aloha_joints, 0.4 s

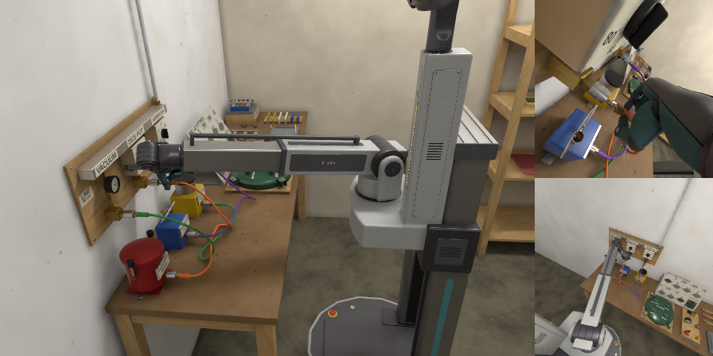R joints -19 99 281 -45 -110 95, 772 111 248, -4 -14 -99, 3 -99 14, 0, tips 17 36 103, 19 59 104, 7 33 70, -8 29 64, -17 31 56. Torso joints 699. Base. Camera 216 1264 925, 16 -86 -48, -99 -15 -6
[-0.334, 1.719, 0.281, -0.783, -1.922, 1.652, 0.00, 0.017, 0.036, 0.103, 0.019, 0.059, 0.104, 0.007, 0.033, 0.070, -0.008, 0.029, 0.064, -0.017, 0.031, 0.056, 0.699, 0.000, 0.000, 0.000]

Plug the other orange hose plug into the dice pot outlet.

[-0.332, 1.720, 0.285, -0.785, -1.922, 1.650, 0.00, 0.017, 0.045, 0.099, 0.021, 0.048, 0.097, 0.007, 0.033, 0.071, -0.009, 0.029, 0.063, -0.016, 0.031, 0.058, 0.699, 0.000, 0.000, 0.000]
